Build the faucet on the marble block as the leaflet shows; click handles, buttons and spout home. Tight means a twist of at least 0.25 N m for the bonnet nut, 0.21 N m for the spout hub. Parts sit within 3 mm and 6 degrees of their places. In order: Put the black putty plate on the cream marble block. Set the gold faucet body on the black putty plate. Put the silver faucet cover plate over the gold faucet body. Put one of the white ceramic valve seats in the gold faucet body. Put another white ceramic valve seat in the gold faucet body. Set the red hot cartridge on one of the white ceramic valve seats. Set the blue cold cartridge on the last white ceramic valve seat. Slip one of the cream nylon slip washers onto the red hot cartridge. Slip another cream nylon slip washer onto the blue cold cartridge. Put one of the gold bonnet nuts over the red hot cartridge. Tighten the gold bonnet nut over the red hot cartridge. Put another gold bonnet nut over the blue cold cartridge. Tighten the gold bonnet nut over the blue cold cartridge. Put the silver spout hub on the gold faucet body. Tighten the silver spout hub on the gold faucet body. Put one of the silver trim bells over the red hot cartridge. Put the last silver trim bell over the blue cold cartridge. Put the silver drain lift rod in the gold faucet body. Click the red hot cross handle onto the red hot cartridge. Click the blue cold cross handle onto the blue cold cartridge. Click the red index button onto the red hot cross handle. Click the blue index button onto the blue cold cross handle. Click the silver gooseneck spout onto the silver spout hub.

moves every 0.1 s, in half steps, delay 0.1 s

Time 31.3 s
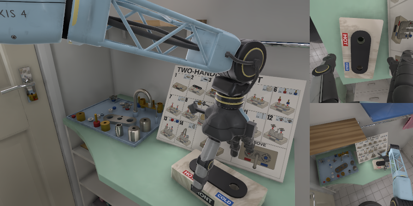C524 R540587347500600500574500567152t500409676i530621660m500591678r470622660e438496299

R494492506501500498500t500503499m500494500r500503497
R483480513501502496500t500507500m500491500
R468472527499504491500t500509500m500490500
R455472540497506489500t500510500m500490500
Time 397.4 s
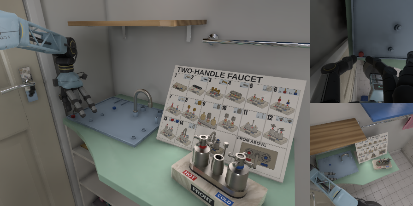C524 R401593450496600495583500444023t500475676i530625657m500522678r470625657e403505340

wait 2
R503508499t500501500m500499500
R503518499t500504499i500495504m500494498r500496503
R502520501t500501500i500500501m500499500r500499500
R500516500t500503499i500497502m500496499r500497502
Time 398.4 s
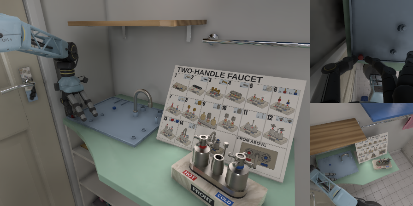C524 R401597450496600495583500444019t500477675i530625657m500520678r470625657e403506340

hold
Rt500501500m500499500
Rt500504500m500496500
Rt500502499i500499500m500496499r500499501
Rt500504499i500496503m500495498r500495504
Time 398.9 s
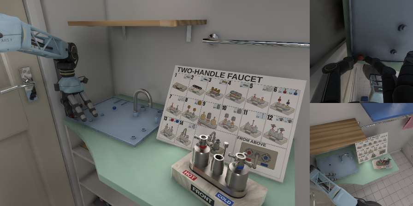C524 R401598450496600495583500444015t500479676i530623658m500518678r470625657e403506340

Rt500501500i500501499m500500501r500499500
Rm500500501r500501499
Rt500502499i500504497m500496499r500498501
Rt500500501i500505496m500499500r500502499
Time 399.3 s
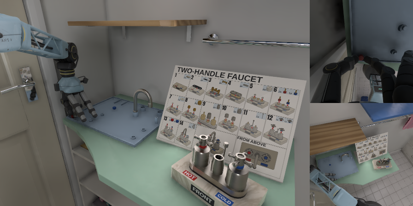C524 R401598450496600495583500444013t500480675i530621660m500517678r470624658e403506340

Rt500501500i500503497m500498500r500501499
Rt500502500i500499501m500496499r500497503
Rt500503499i500496504r500494505
Rt500503499i500495504m500495498r500495504
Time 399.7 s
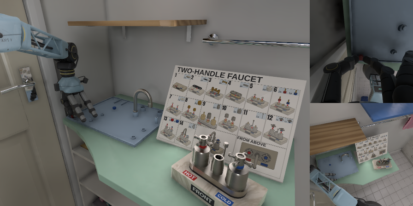C524 R401598450496600495583500444008t500482675i530620661m500513677r470619662e403506340

Rt500503499i500495504m500497499r500496503
Ri500495503m500499500r500495504
R503500497i500496503r500495503
R508500496i500497502r500497502
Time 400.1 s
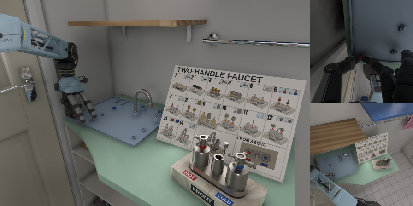C524 R402598449496600495583500444006t500483675i530614666m500512677r470614666e404505340

R513500494503502499500t500501500i500496502m500500501
R515500492503500497500i500499500
R518500491503500497500t500500501i500502498m500501501r500502499
R519502494505500497500i500505497r500503498e509490484
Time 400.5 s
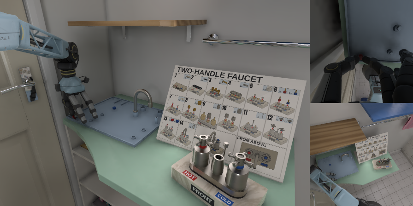C524 R405597448498600497582500443006t500483675i530612667m500512678r470614666e404504338

R518500491505500497500i500505496r500504497
R518500491503500497500i500505497r500505496
R512502496503500497500i500504497
R509502497i500503498
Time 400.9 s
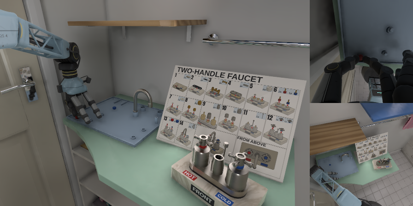C524 R408597447500600500582500443007t500482676i530619662m500513678r470619662e405502335

Rr500502498
Ri500502498r500502498
Rt500498500i500502498m500503500r500503498
Rt500495500i500503497m500507500r500504497
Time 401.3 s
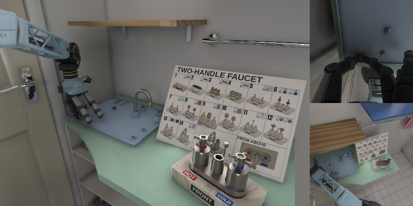C524 R409597446500600500582500443008t500482676i530620660m500513678r470622660e405502334

Rt500493500i500504496m500509500r500503497
Rt500493500m500508500
Rt500495500
hold
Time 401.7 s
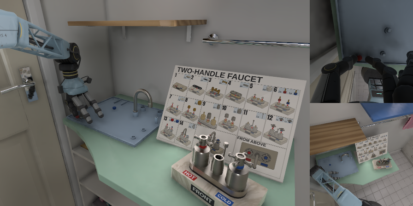C524 R409598447500600500582500443024t500475676i530624657m500523678r470624657e405502335

Rt500499500
hold
hold
R500496500t500501500
R497492501t500499500m500502500
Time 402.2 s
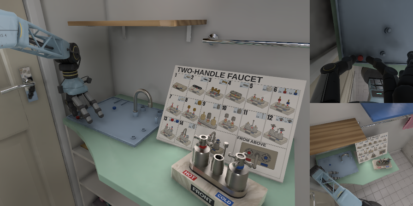C524 R409598447500600500582500443026t500474676i530624657m500523678r470624657e405502335

R497486501
R497484501
R500488500t500499500
hold
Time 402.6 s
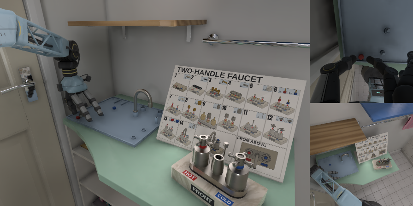C524 R408595447500600500582500443028t500473676i530624657m500525678r470624657e405502334

hold
hold
R499508497
R497516497
R497516497
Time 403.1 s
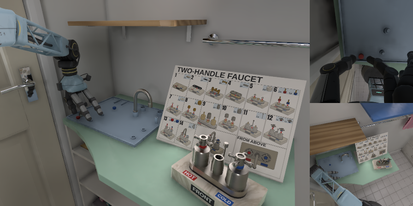C524 R408595447500600500582500443029t500473676i530624657m500525678r470624657e405502334

R499514497
R501510498
R500508500
hold
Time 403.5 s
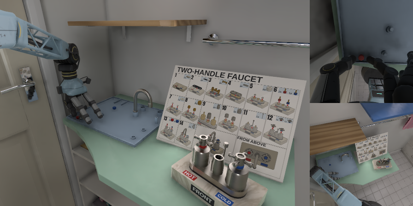C524 R408599446500600500582500443029t500473676i530624657m500525678r470624657e405502335

hold
Rt500502500m500499500
Rt500505500m500496500
hold
Rt500505500m500496500
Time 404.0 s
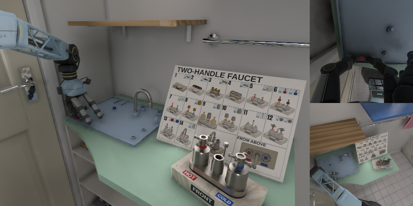C524 R408599446500600500582500443024t500475676i530624657m500523678r470624657e405502335

Rt500505500m500496500
Rt500505500m500496500
Rt500506500m500496500
Rt500506500m500496500
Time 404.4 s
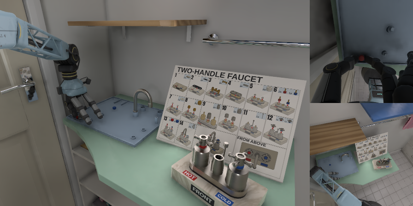C524 R408599446500600500582500443015t500481676i530624657m500519678r470624657e405502335

Rt500502499m500498499
Rt500504498i500498502m500493497r500497503
Rt500507496i500495504m500488495r500493506
Rt500509496i500493506m500487495r500493506
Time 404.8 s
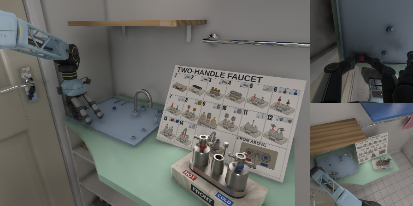C524 R408599446500600500582500443012t500482676i530623658m500517677r470622659e405502335

Ri500492506r500492506
Ri500492506r500492506
Ri500492505r500492506
Ri500492505r500492505
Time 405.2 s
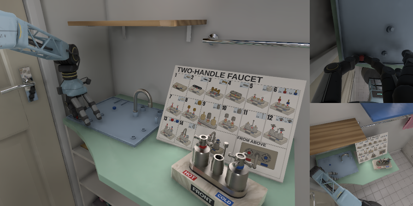C524 R408599446500600500582500443012t500482676i530613665m500517677r470612667e405502335

Ri500492505r500492505
R500496500i500494504r500492505
R503484497i500494504r500492505
R509470492500498500500i500494504r500493504
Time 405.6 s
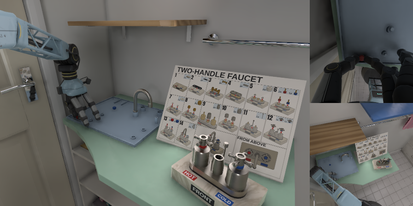C524 R408598446500600500582500443012t500482676i530605671m500517677r470602673e405502334

R525464481500494500500i500493504r500496502
R544466470500490500500i500493504
R561470455500484500500
R575472445500482500500i500496502r500498500
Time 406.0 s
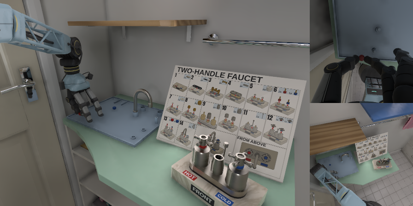C524 R417591440500600500587500450012t500482676i530597675m500517677r470598675e407498327

R582472439500480500500
R584472437500480500500r500497501
R584474437498480499500
R584476437498478499500
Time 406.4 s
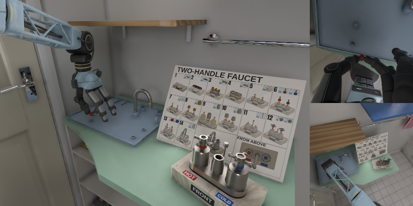C524 R435585426500600501593500464012t500482676i530595676m500517677r470595676e410494316

R583476439498478499500
R584476437498480499500
R584476437500480500500
R585476436500480500500
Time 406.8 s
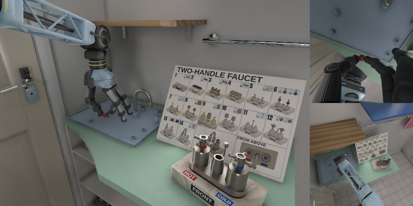C524 R453580413500600501598500480012t500482675i530595676m500517677r470595676e411491307

R585476436498480499500
R583478439498480499500
R584476437498480499500
R587476436498480499500
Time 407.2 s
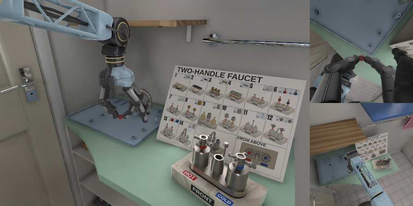C524 R469575401500600501600500493012t500482675i530595676m500517677r470595676e413490302

R586478438500480500500
R584480437500478500500
R584478437498478499500
R583478439498480499500
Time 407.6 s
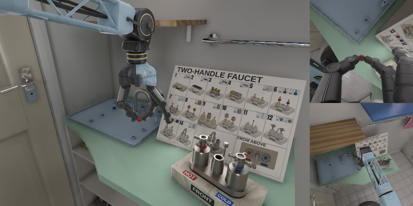C524 R490570385499600500599501512012t500483675i530595676m500517677r470595676e417489298

R584480437500480500500
R584478437501480498500
R584480437499480497500
R584480437498480499500
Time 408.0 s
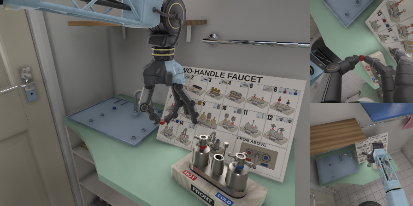C524 R506565374500600501597500525012t500483675i530595676m500517677r470595676e420490296

R582482439500480500500
R576484443500482500500
R565488450498484499500
R554494459499486497500
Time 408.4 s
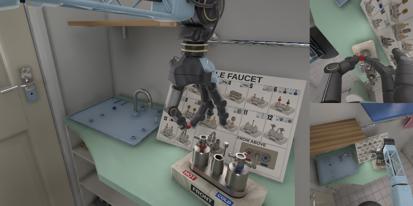C524 R525561360499600500592501540012t500483675i530595676m500517677r470595676e429492296

R537502472499490497500
R525508481
R511508491500498500500
hold
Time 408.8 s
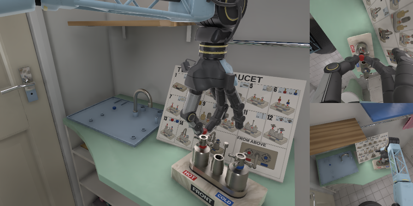C524 R531563355499600500589500545012t500483675i530595676m500517677r470595676e432493296

hold
R499500502
hold
R500500500
hold
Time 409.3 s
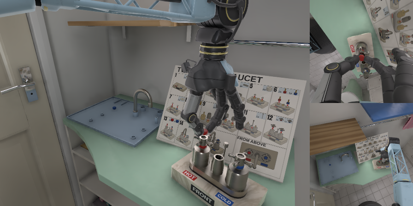C524 R531563355500600500589500545012t500483675i530595676m500517677r470595676e432493296

hold
R500500500502500501500
R501502498507500504500
R501506496507500504500
R501510498
R499510502
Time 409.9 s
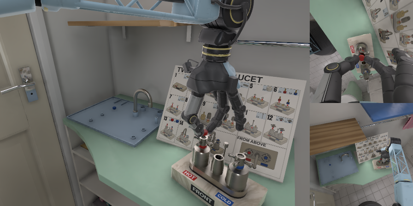C524 R531563355497600504589501545012t500483675i530595676m500517677r470595676e433493295

R500510500
R500512500
R500510500
hold
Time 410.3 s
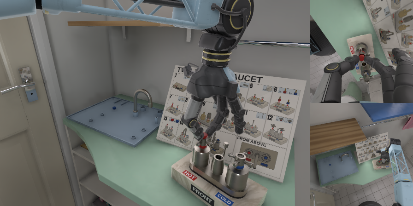C524 R531566355497600504589501545011t500483675i530595676m500517677r470595676e433493295

R500500500
hold
hold
hold
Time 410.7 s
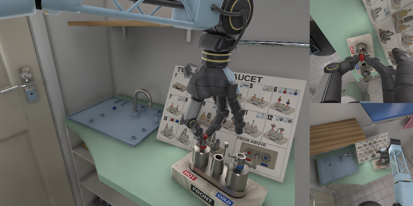C524 R531566355497600504589501545011t500483675i530595676m500517677r470595676e433493295

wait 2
R500502500t500509497i500501499m500484494r500501499
R500506500t500515494i500502499m500475489r500502499
R500508500t500517493i500501499m500472487
R500510500t500518492r500500501
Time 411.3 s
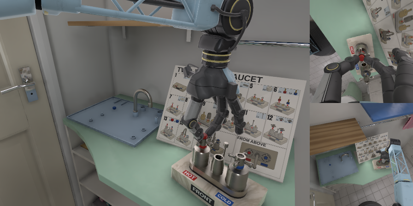C524 R531566355498600504589500545010t500483675i530596675m500517677r470596675e433493295

R500510500i500499501r500499501
hold
R500510500
Rt500513495m500479491
R500506500t500504499m500492498
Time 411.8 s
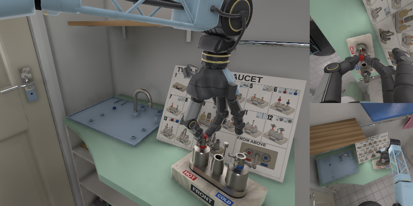C524 R531566355498600504589500545011t500483675i530595676m500517677r470595676e433493295

R500502500t500499500i500501499m500500501
Rm500501500
Rt500499500
Rm500500499
Rt500497500m500502500
Rt500492500i500509495m500506500r500510495
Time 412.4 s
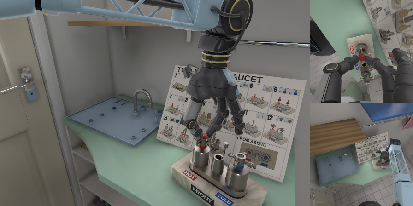C524 R531566355497600504589501545015t500481675i530596675m500520677r470595676e433493295

Rt500490500i500516491m500508500r500517491
Rt500490500i500517490m500505500r500518489
R500498500i500514491m500501501r500513491
R500484500t500499500i500512492m500501501r500506495
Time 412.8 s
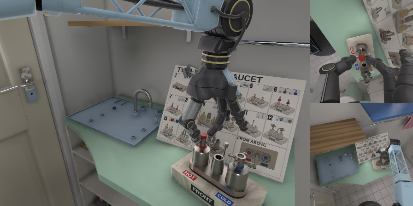C524 R531566355497600504589501545031t500471675i530614665m500525678r470612667e433493295

R499470502i500510493r500507494
R487468513503498499500t500502501i500506495r500507494
R474476527503498497500i500503497r500506495
R456484542504498493500
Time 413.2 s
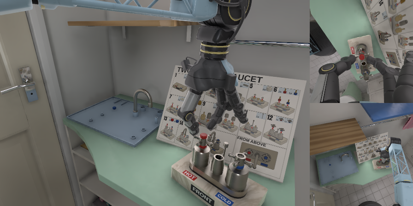C524 R528560358499600505589499546030t500472676i530623658m500525678r470614666e430492295

R441492556505496491500
R431498568506494489500r500506495
R427502575508494488500
R423504578508494488500
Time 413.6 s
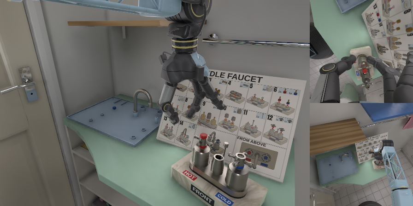C524 R514560372506599510587490549030t500472676i530624657m500525678r470616665e420489293

R423504578506494489500r500505496
R425508578506494489500r500505496
R427510579508494490500r500505496
R427510581508494490500r500505496
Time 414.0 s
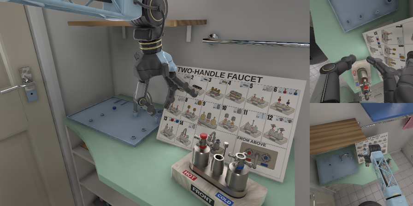C524 R498561389514598514583481552030t500472676i530624657m500525678r470620661e413488292

R430514582506494489500r500504496
R434518583503494491500
R436520584503494491500r500504496
R437522587505494491500r500503497
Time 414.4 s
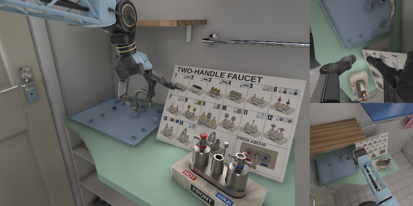C524 R483565408521596518579473555030t500472676i530624657m500525678r470621661e411488297

R438522585504496493500
R444528587502496494500
R446532587501496496500r500503497
R447538588501496498500
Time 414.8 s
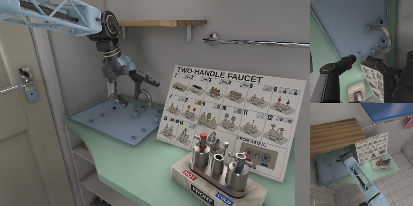C524 R472570424524595519577469556030t500472676i530624657m500525678r470620661e412490304

R448540586499496497500r500503497
R451542583497496501500r500503497
R453542579497498503500r500506494
R457546578495500509500
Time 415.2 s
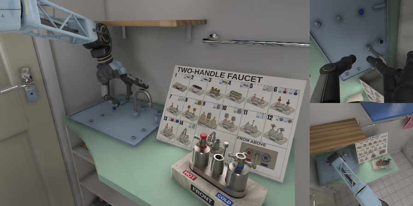C524 R461579443524595518575470559030t500472676i530624657m500525678r470618663e415495318

R454548582492500512500
R459540579488502517500
R461530578487502521500e503570606
R468522570487502521500e496574602
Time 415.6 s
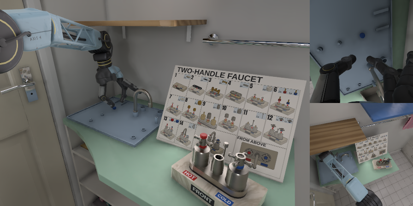C524 R452587460513599510579483560029t500472676i530624657m500525678r470619662e419506338

R469516561487502519500
R484514543491504514500
R491520527495502509500
R494514511496500505500
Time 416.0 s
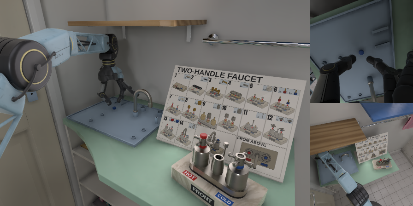C524 R446592472501600501581499559029t500473676i530624657m500525678r470619662e420524359

R499506502
hold
hold
hold
